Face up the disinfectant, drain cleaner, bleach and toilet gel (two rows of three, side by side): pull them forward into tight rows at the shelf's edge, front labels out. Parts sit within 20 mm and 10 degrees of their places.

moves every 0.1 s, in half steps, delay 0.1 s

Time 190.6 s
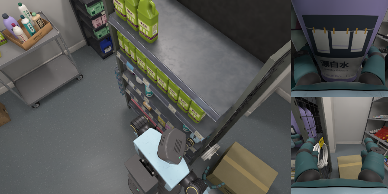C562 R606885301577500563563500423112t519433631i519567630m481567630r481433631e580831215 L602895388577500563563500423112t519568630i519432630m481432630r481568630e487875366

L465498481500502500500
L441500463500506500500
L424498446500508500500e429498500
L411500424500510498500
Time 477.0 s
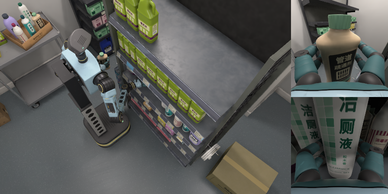C562 R494886506586500552552500414065t518461631i519541631m481542631r481460631e433867405 L394878553512500599599500488079t519548631i519453631m481453631r481547631e314861509

R452498555500456500500
R459498549500462500500
R468498541500468500500
R476496532500474500500
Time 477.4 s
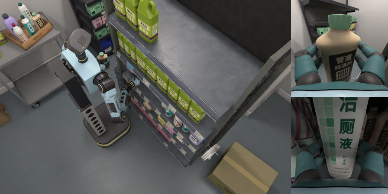C562 R486886515572500570570500428065t518461631i519541631m481542631r481460631e438865403 L394878553512500599599500488079t519548631i519453631m481453631r481547631e314861509

R481498524500480498500
R487502515
R491508508t500518498i500470495m500470495r500528495
R496508503t500506500i500490500m500490500r500510500
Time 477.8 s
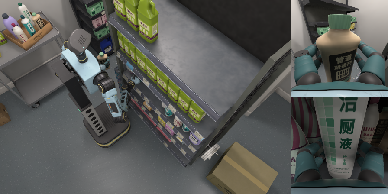C562 R483887519564500577577500436065t518461631i519541631m481542631r481460631e441865404 L394878553512500599599500488079t519548631i519453631m481453631r481547631e314861509

Rt500499500i500501500m500501500r500499500
Rt500497500i500503500m500503500r500497500
Rt500495500i500504500m500505500r500495500
Rt500487500i500511500m500511500r500488500
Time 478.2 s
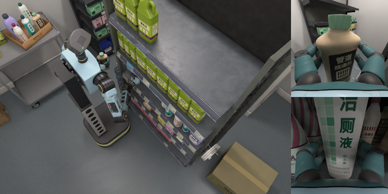C562 R483888519564500577577500436071t518458631i519545631m481545631r481457631e441865404 L394878553512500599599500488079t519548631i519453631m481453631r481547631e314861509

Rt500489500i500511500r500490500
Rt500493500i500506500m500505500r500493500
Rt500499500i500501500m500500499
hold
Rm500499500
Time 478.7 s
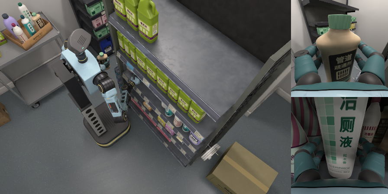C562 R483888519564500577577500436090t518447631i519553631m481552631r481448631e441865404 L394878553512500599599500488079t519548631i519453631m481453631r481547631e314861509

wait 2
R491498486500502500500
R481498467500506502500
R471498441500512500500e488478460 Li499539494m499539495r499463494
R473500418500518500500 Li499539495m499539495r499463494
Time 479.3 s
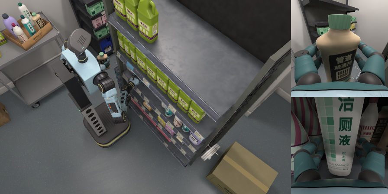C562 R482888516565500576576500435090t518447631i519553631m481552631r481447631e440864403 L394878553512500599599500488079t519548631i519453631m481453631r481547631e314861509

R497500398500526500500 Li499539494m499539495r499463494
R529500386502534500500 Li499539494m499539495r499463494
R562498385502538500500 Li499539494m499539495r499463494
R586498390500540498500 Li499539494m499539495r499463494
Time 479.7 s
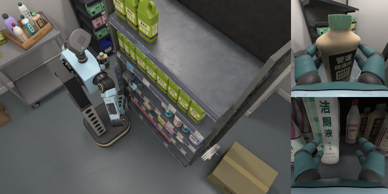C562 R482888500575501566566500425089t518447631i519553632m481552631r481447631e438859394 L394878553512500599599500488079t519548631i519453631m481453631r481547631e314862509

R599498398500542498500 Li499539494m499539495r499463494
R605498403500542498500e509482484 Li499539494m499539495r499463494
R598498412500540500500 Li499539494m499539495r499463494
R591498424500536500500 Li499539494m499539495r499463494
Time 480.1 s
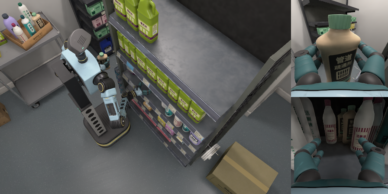C562 R498888484587500549549500413089t518447631i519553631m481552631r481447631e439854389 L394878553512500599599500488079t519548631i519453631m481453631r481547631e314862509

R573500440500530500500 Li499539494m499539495r499463494
R556500454500524500500 Li499539494m499539495r499463494
R535500470 Li499539494m499539495r499463494
Li499539494m499539495r499463494
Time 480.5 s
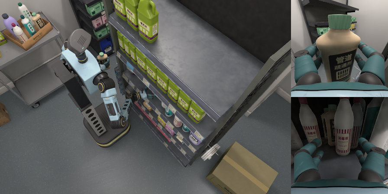C562 R510888474594500535535500406089t518447631i519553631m481552631r481447631e440853389 L394878553512500599599500488079t519548631i519453631m481453631r481547631e314862509

Li499539494m499539495r499463494
Li499539494m499539495r499463494
R500498500 Li499539494m499539495r499463494
Li499539494m499539495r499463494
R507498503 Li499539494m499539495r499463494
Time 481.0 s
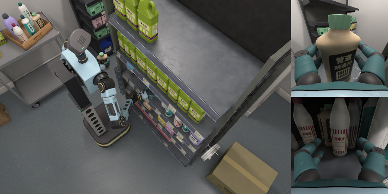C562 R511888472594500533533500406089t518447631i519553631m481552631r481447631e440853389 L394878553512500599599500488079t519548631i519453631m481453631r481547631e314862509

R518498507 Li499539494m499539495r499463494
R537498513 Li499539494m499539495r499463494
R557498519 Li499539494m499539495r499463494
R572500524 Li499539494m499539495r499463494
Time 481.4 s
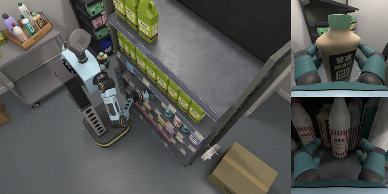C562 R515888474594500533533500406089t518447631i519553631m481552631r481447631e441854390 L394878553512500599599500488079t519548631i519453631m481453631r481547631e314862509

R581498528500502500500 Li499539494m499539495r499463494
R581498528e537518539 Li499539494m499539495r499463494
R575498525 Li499539494m499539495r499463494
R562498522 Li499539494m499539495r499463494
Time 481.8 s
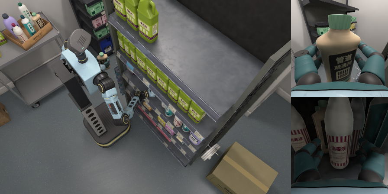C562 R528888478595500532532500405089t518447631i519553631m481552631r481447631e445857396 L394878553512500599599500488079t519548631i519453631m481453631r481547631e314862509

R548498517 Li499539494m499539495r499463494
R533498512 Li499539494m499539495r499463494
Li499539494m499539495r499463494
Li499539494m499539495r499463494
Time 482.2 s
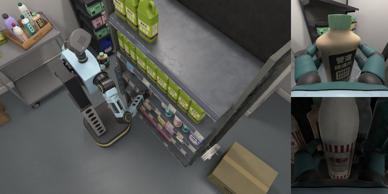C562 R536888480595500532532500405089t518447631i519553631m481552631r481447631e449859400 L394878553512500599599500488079t519548631i519453631m481453631r481547631e314861509

Li499539494m499539495r499463494
Rt500512500i500489500m500489500r500511500 Li499539494m499539495r499463494
Li499539494m499539495r499463494
Rt500512500i500490500m500489500r500511500 Li499539494m499539495r499463494
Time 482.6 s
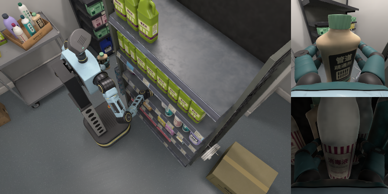C562 R536888481595500532532500405079t518453631i519549632m481548631r481452632e450859401 L394878553512500599599500488079t519548631i519453631m481453631r481547631e314861509

Rt500510500i500490500m500489500r500511500 Li499539494m499539495r499463494
Rt500501500i500500499m500499500r500500499 Li499539494m499539495r499463494
Rt500509499i500487499m500486499r500513499 Li499539494m499539495r499463494
Rt500518497i500473495m500472495r500527495 Li499539494m499539495r499463494
Rt500526495i500463491m500462490r500537491 Li499539494m499539495r499463494
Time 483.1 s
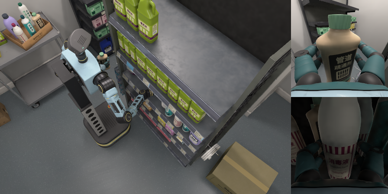C562 R536888481595500532532500405064t518460631i519541631m481540631r481459631e450859401 L394878553512500599599500488079t519548631i519453631m481453631r481547631e314861509

R498494498i500465492 Li499539494m499539495r499463494
R498486498t500523496m500464491 Li499539494m499539495r499463494
R498484498 Li499539494m499539495r499463494
R498484500r500534492 Li499539494m499539495r499463494
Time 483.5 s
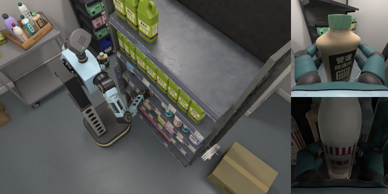C562 R536887481595501532532500405062t518462630i519540631m481540631r481461631e450859400 L394878553512500599599500488079t519548631i519453631m481453631r481547631e314861509

Li499539494m499539495r499463494
Li499539494m499539495r499463494
Li499539494m499540495r499463494
R496492501 Li499539494m499540495r499463494
Li499539495m499539495r499463494
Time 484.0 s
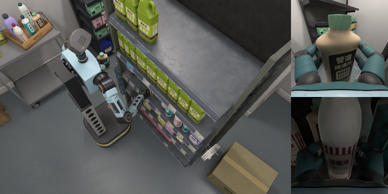C562 R536886481595500532532500405062t518462630i519540631m481540631r481461631e450859400 L394878553512500599599500488079t519548631i519453631m481453631r481547631e314861509

Li499539495m499539495r499463494
R496494501 Li499539495m499539495r499463494
R490494510500494500500 Li499539495m499539495r499463494
R483496524500490500500 Li499539495m499539495r499463494
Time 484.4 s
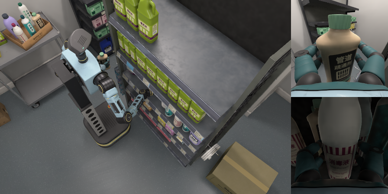C562 R536886481595500532532500405062t518462630i519540631m481540631r481461631e450859400 L394878553512500599599500488079t519548631i519453631m481453631r481547631e314861509

R470496545500484500500 Li499539495m499539495r499463494
R462496563500478498500 Li499539495m499539495r499463494
R453494581500470498500 Li499539495m499539495r499463494
R448496594500464500500 Li499539495m499539495r499463494
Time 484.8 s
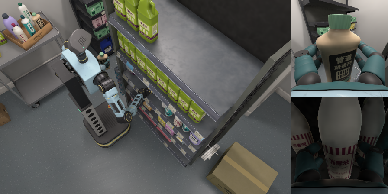C562 R532886488591500541541500409062t518462630i519540631m481540631r481461631e450859401 L394878553512500599599500488079t519548631i519453631m481453631r481547631e314861509

R447496599500464500500 Li499539495m499539495r499463494
R452496596500466500500 Li499539495m499539495r499463494
R461496586500470500500e518508527 Li499539495m499539495r499463494
R470496572500474500500 Li499539495m499539495r499463494
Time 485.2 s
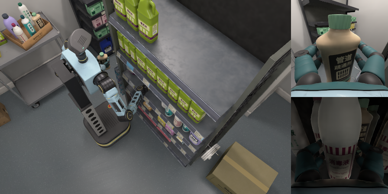C562 R525886504582500557557500418062t518462630i519540631m481540631r481461631e451861405 L394878553512500599599500488079t519548631i519453631m481453631r481547631e314861509

R479494557500480500500 Li499539495m499539495r499463494
R485496544500484500500 Li499539495m499539495r499463494
R489504527 Li499539495m499539495r499463494
R493512514t500517497i500473495m500472494r500526495 Li499539495m499539495r499463494
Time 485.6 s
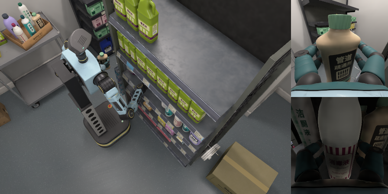C562 R521886514575500566566500425062t518462630i519540631m481540631r481461631e454862409 L394878553512500599599500488079t519548631i519453631m481453631r481547631e314862509

R495512505t500506499i500491499m500490499r500509499 Li499539495m499539495r499463494
R496506501t500499500i500501500m500501500r500499500 Li499539495m499539495r499463494
Rt500497500i500503500m500503500r500497500 Li499539495m499539495r499463494
Rt500495500i500505500m500504500r500495500 Li499539495m499539495r499463494
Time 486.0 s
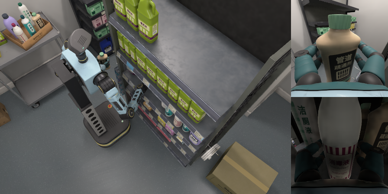C562 R521887515575500567567500425066t518460630i519542631m481542631r481459631e454863410 L394878553512500599599500488079t519548631i519453631m481453631r481547631e314862509

Rt500487500i500513500m500513500r500487500 Li499539495m499539495r499463494
Rt501487501i500511500m500512500r500487500 Li499539495m499539495r499463494
Rt501492501i500507500m500507500r500492500 Li499539495m499539495r499463494
Rt501499500i500501500r500498500 Li499539495m499539495r499463494
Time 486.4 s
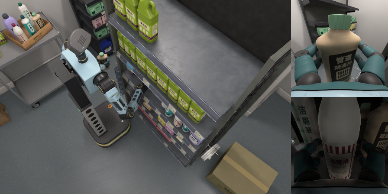C562 R521888515574500567567500426089t518447631i519552631m481552631r481448631e454863410 L394878553512500599599500488079t519548631i519453631m481453631r481547631e314862509

Li499539495m499539495r499463494
Rt500501500 Li499539495m499539495r499463494
Li499539495m499539495r499463494
Li499539495m499539495r499463494
Li499539495m499539495r499463494
Li499539495m499539495r499463494
Li499539495m499539495r499463494
Li499539495m499539495r499463494
Li499539495m499540495r499463494
Li499539495m499540495r499463494
Li499539495m499539495r499463494
Li499539494m499539494r499463494
Li499539494m499540494r499463494
Li499539495m499540495r499463494
Li499539495m499539495r499463494
Li499539494m499539494r499463494
Li499539494m499540494r499463494
R491498494500502500500 Li499539495m499540495r499463494
R480498484500506500500 Li499539495m498539495r499463494
R465498468500512500500 Li499539495m498539495r499463494
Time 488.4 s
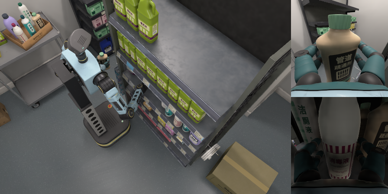C562 R520888514575500566566500425088t519448631i519552631m481553631r481447631e454863410 L394878553512500599599500488079t519548631i519453631m481453631r481547631e314862509

R451498449500520500500 Li498539494m498540494r499463494
R447498433500528500500 Li498539494m498540494r499463494
R455498419500536500500 Li498539495m498540495r498463494
R472498416502544498500e450504478 Li498539495m498539495r498463494
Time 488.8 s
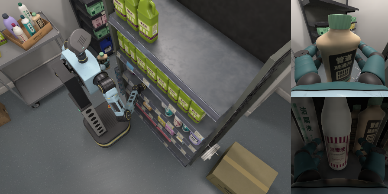C562 R514888506582501558558500418088t519448631i519552631m481553631r481447631e448863406 L394878553512500599599500488079t519548631i519453631m481453631r481547631e314862509

R491498418502548498500 Li498539495m498539495r498463494
R509498427500550498500i500501500 Li498539494m498540494r498463494
R524498436500550498500 Li498539494m498540494r498463494
R535498444500550498500 Li498539495m498540495r498463494
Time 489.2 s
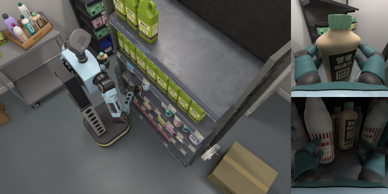C562 R513887493593500536536500407089t519448631i519552631m481553631r481448631e441864403 L394878553512500599599500488079t519548631i519453631m481453631r481547631e314861509

R543500450500550500500 Li498539495m498539495r498463494
R548500455500550500500 Li498539495m498539495r498463494
R551498459500550500500 Li498539494m498540494r498463494
R548498464500548500500 Li498539494m498540494r498463494
